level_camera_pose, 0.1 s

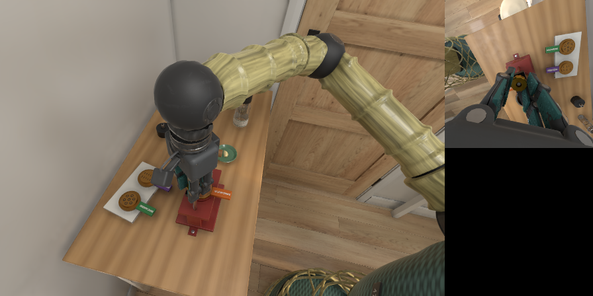R -31 414 228, 0 100 0, -64 0 77, 26. Camera 628, 5 78 62, 100 -7 0
R492603307500600500436500577026

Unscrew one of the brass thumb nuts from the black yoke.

R492603307499600501436499577041
